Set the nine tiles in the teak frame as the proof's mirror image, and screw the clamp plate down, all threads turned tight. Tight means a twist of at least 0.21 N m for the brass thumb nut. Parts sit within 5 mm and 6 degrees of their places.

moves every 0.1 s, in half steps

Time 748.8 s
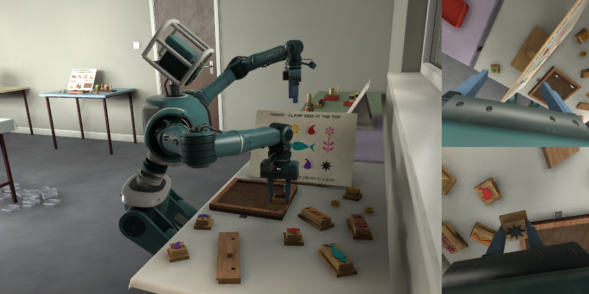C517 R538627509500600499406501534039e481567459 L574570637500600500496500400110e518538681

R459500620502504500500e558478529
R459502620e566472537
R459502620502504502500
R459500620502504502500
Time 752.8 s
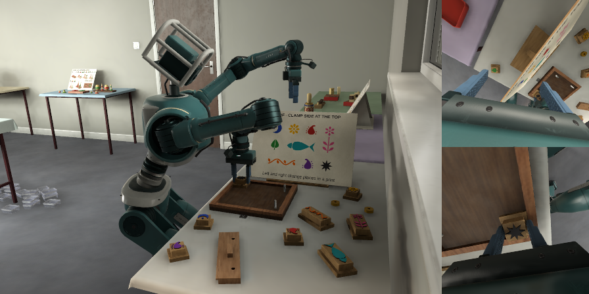C517 R514641584500600500408500540046e530560517 L574570637500600500496500400110e518538681

R500496500
R500488500
R500476500
R500466500
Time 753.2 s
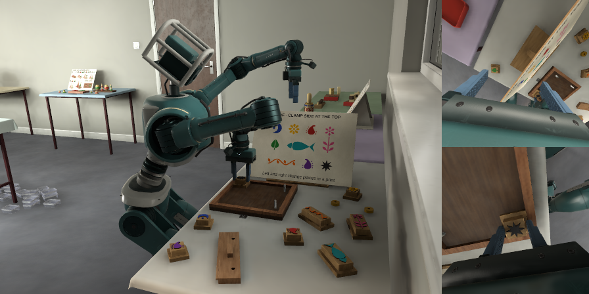C517 R514638584500600500408500540046e530558516 L574570637500600500496500400110e518538681

R506458494500500500508
R522452478
R542456456
R563472435500498500500
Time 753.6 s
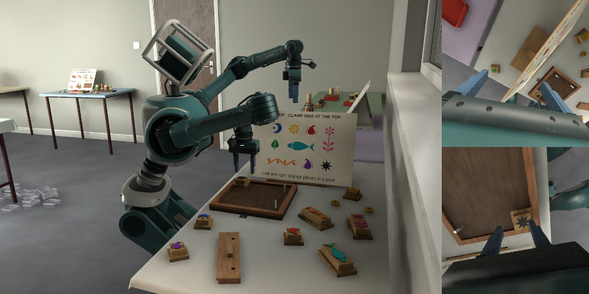C517 R519629579500600500408500540054e526554508 L574570637500600500496500400110e518538681

R577486419500496500500
R581496415500494500500
R581500415498492500500
R583502415498490500500e467512442
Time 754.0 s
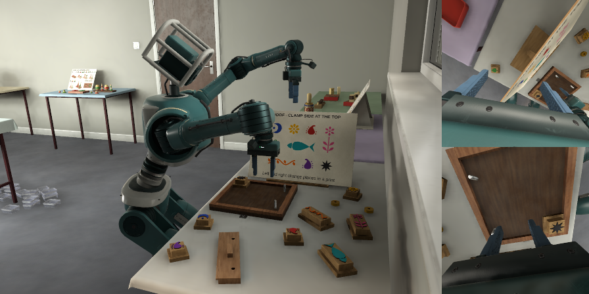C517 R536627561500600500407500536054e518557490 L574570637500600500496500400110e518538681

R583502415500490500500e468510452
R581500413500492500500
R581500415498492500500
R583500415498490498500
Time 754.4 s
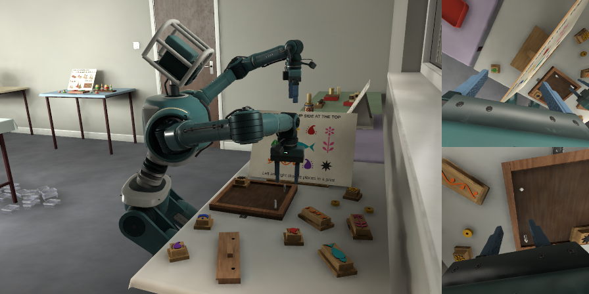C517 R554627542499600500404499530054e513560481 L574570637500600500496500400110e518538681

R583500415500490498500
R581500415500490498500
R581500415500490500500
R583500415498492500500
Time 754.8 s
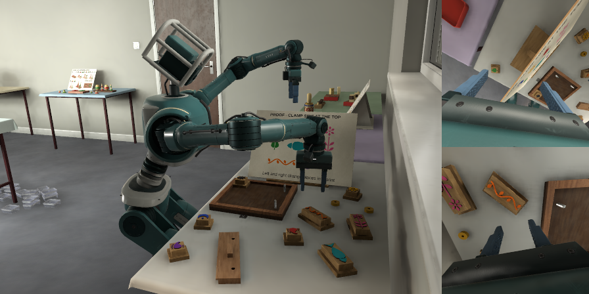C517 R572627522499600501403499522054e512564479 L574570637500600500496500400110e518538681

R583502417498492498500
R583500417500492498500
R581506421500492498500
R575518427
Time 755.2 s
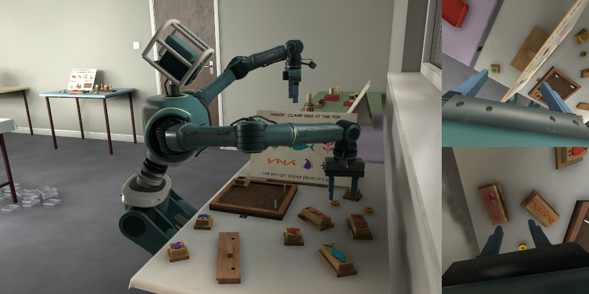C517 R589628503499600501401499517054e517568485 L574570637500600500496500400110e518538681

R563530441
R538538464
R518538486
R508524498
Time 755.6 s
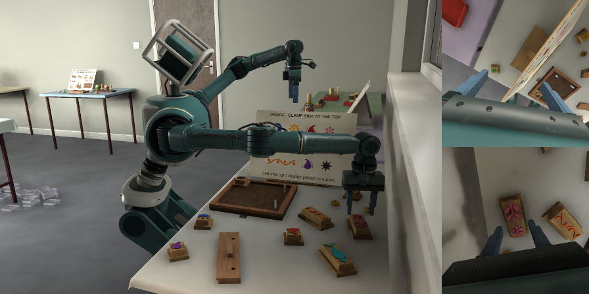C517 R598635494499600500401499516054e523574493 L574570637500600500496500400110e518538681

R504510502
hold
hold
R498510500
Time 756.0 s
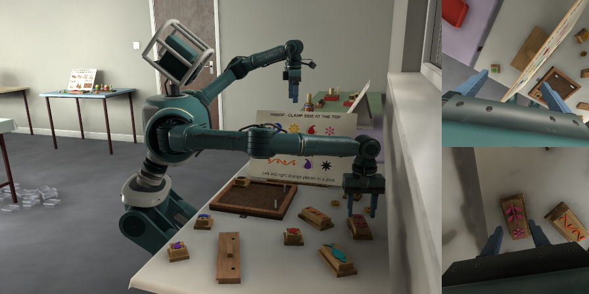C517 R598636494500600500401500516054e524575494 L574570637500600500496500400110e518538681

R496522498
R496532498
R498532500
R500526500
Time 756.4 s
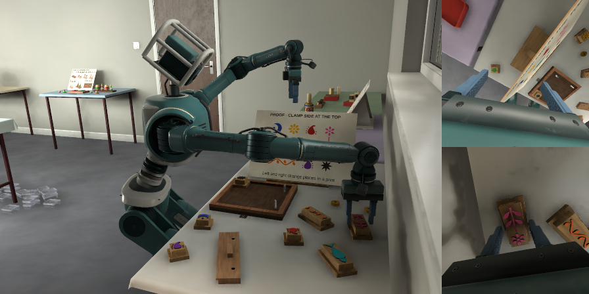C517 R597642493500600500401500516054e523577493 L574570637500600500496500400110e518538681

R500516500
R500508502
hold
hold
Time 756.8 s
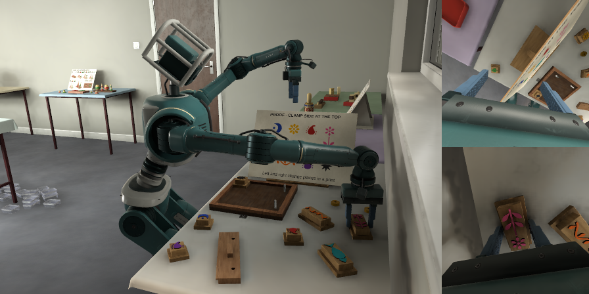C517 R597645494500600500401500516054e523579493 L574570637500600500496500400110e518538681

R500500500500500500475
hold
hold
hold
